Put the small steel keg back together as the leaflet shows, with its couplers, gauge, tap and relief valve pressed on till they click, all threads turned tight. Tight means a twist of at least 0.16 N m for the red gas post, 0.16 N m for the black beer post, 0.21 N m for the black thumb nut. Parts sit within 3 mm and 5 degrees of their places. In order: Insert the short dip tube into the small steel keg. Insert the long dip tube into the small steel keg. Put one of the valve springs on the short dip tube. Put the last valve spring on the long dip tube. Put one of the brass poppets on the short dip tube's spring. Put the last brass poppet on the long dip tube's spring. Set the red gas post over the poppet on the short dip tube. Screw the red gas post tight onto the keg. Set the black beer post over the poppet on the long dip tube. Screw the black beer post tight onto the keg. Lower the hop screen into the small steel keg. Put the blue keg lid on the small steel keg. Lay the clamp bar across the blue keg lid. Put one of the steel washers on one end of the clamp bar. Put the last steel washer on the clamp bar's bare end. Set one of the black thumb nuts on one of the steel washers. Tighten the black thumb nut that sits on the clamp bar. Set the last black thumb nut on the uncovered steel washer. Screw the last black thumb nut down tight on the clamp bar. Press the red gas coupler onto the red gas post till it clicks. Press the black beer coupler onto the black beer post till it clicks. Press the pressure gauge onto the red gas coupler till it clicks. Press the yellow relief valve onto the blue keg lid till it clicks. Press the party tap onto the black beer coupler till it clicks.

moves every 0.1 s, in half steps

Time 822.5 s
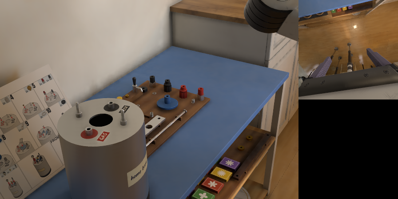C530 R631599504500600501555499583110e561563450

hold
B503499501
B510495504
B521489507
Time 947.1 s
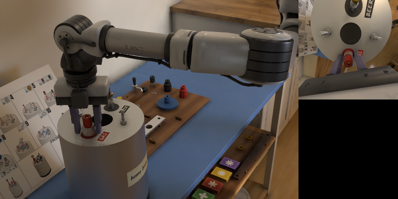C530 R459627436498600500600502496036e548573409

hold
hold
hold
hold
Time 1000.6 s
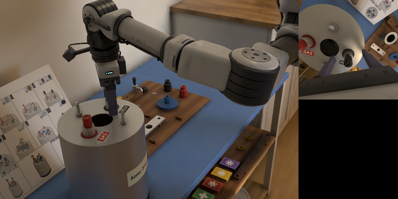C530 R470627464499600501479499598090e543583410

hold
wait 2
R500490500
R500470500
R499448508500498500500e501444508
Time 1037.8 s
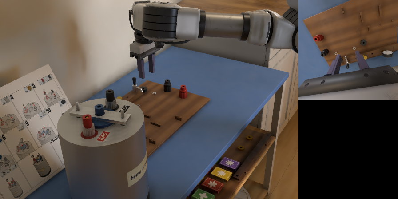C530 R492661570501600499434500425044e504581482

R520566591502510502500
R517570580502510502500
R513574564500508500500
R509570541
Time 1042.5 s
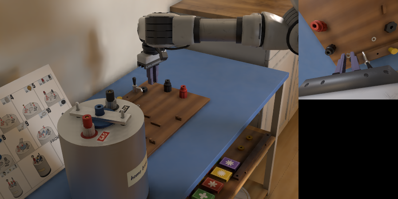C530 R496676586499600501427500432015e505593500

R478416433498512498500
R473426416498514498500
R470432410500514498500
R470436408500516500500
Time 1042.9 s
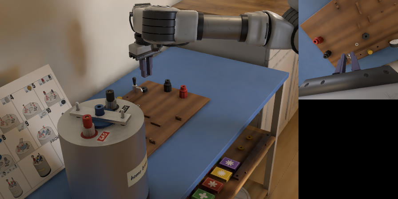C530 R490660569500600501421501439015e504583483

R470436408498516500500
R470436408498516498500
R468436408500516498500
R468436408500516500500
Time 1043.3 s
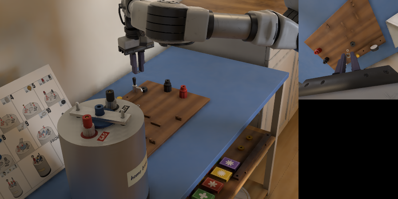C530 R484647550500600501414501449015e507575465

R470436408498514500500
R470436410498514500500
R470436410500516498500
R468436408500516500500
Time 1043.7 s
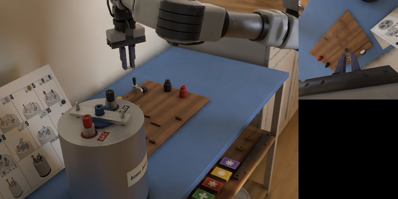C530 R477633531500600501409501459015e514569450

R468436408500514500500
R470438408498514500500
R470440408498516500500
R469444406500516500500
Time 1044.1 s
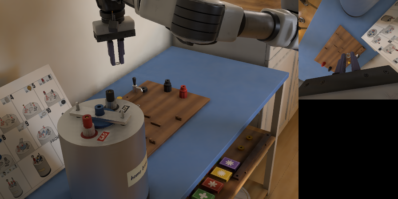C530 R471620512500600500405500470015e521564438

R467448402500514498500
R466458397500512498500
R466468395500512500500
R464478393500512500500
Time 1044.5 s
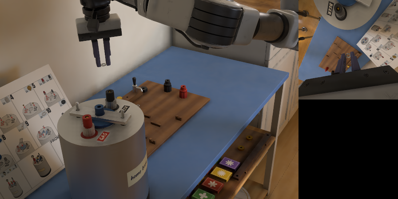C530 R463612491500600501402501478015e528563429

R464486391498512500500
R464492391498510500500
R464498393500510502500
R467500400500508502500
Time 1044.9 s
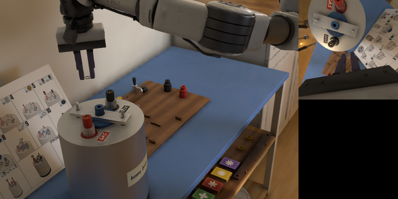C530 R455611469500600501401500486015e533565423

R470504410500506500500
R478514431498506500500
R485526454
R493528477
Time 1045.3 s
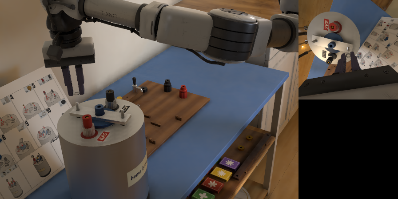C530 R451614456500600500401500489015e534567421

R497522490
hold
hold
R500500502
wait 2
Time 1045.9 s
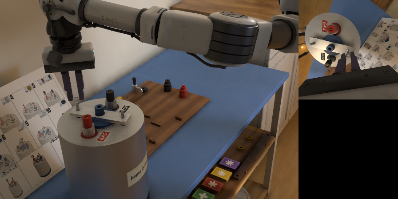C530 R451616455500600500401500489015e534569420

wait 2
R500502500500502500500
R500508500
R500512498
R500512498500500502500
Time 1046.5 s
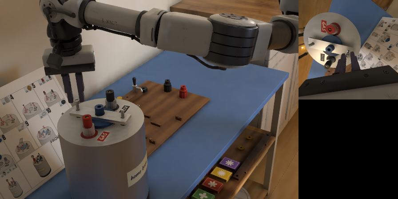C530 R451618455500600500400500490015e534569420

R500510500
R500512500
R500512500
R500512500
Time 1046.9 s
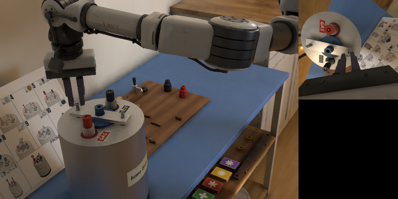C530 R451620455499600500400499490015e535571419

R500512500
R500512500
R500512500
R500512500
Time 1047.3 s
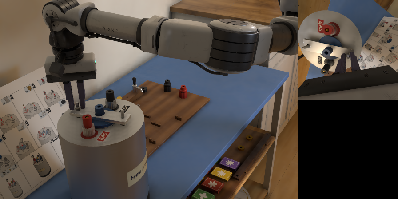C530 R451623455499600500400499490015e535572419

R500512500
R500510500
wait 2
R500502500500500500513
hold
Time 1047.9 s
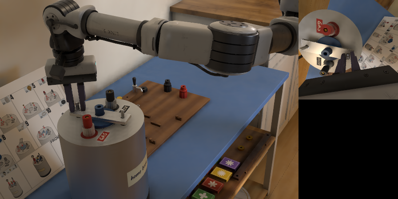C530 R451624455499600500400499490015e535572419

hold
hold
hold
hold
R502492502
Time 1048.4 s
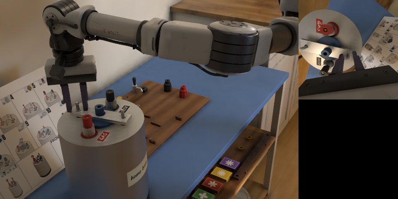C530 R451624455499600500400499490028e535572419

R502472502
R504454519
R510448550
R519460579500498500500
